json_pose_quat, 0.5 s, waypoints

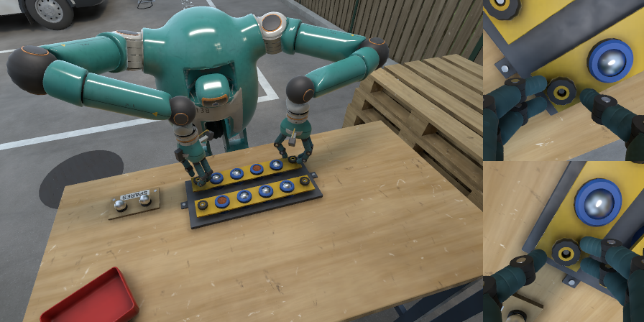R 366 -107 914, 0 -1 -100, 82 58 -1, 32, tips 0 -25 145, 12 24 147, -12 24 147. L 365 202 912, 0 0 -100, -55 -84 0, 31, tips 0 25 145, 12 -24 146, -12 -24 146. Base. Camera 924 -73 1493, -70 14 -70, 24 97 -5
{"right": {"position": [0.366, -0.107, 0.914], "rotation": [0.001, 0.459, 0.888, -0.004], "gripper": 0.032, "thumb": [0.000, -0.025, 0.145], "index": [0.012, 0.024, 0.147], "middle": [-0.012, 0.024, 0.147]}, "left": {"position": [0.365, 0.202, 0.912], "rotation": [0.001, -0.958, 0.287, 0.000], "gripper": 0.031, "thumb": [0.000, 0.025, 0.145], "index": [0.012, -0.024, 0.146], "middle": [-0.012, -0.024, 0.146]}, "base": [0.000, 0.000, 0.000]}

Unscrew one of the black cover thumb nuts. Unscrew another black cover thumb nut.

{"right": {"position": [0.366, -0.105, 0.909], "rotation": [0.004, 0.878, 0.479, 0.000], "gripper": 0.024, "thumb": [0.000, -0.020, 0.145], "index": [0.012, 0.019, 0.147], "middle": [-0.012, 0.019, 0.147]}, "left": {"position": [0.363, 0.205, 0.908], "rotation": [0.000, -0.637, 0.770, 0.001], "gripper": 0.026, "thumb": [0.000, 0.022, 0.145], "index": [0.012, -0.020, 0.146], "middle": [-0.012, -0.020, 0.146]}}
